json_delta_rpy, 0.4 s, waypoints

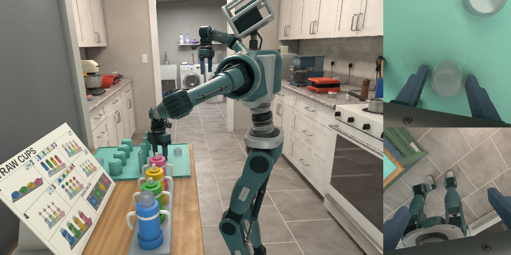R 316 -156 371, 0 0 -100, 0 -100 0, 110. L 383 304 25, 0 0 -100, -94 33 0, 54. Base. Camera -205 1281 522, 38 -87 -30, -92 -39 -3

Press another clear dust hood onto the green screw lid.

{"right": {"position": {"x": -0.1, "y": 0.0, "z": 0.0}}, "left": {"position": {"x": -0.3, "y": 0.0, "z": 0.3}, "grip": 0.22}}
